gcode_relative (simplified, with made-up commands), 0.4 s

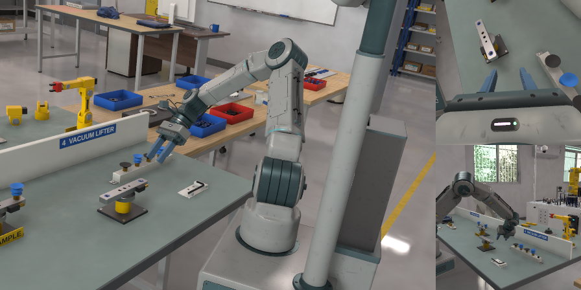R 475 -216 119, 27 63 -72, 81 -56 -18, 50. Camera -64 1099 717, 24 -91 -35, -94 -30 14

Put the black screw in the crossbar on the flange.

G91 G1 X14.4 Y-97.6 Z3.7 A-12.8 B7.9 C-31.2 S21.8
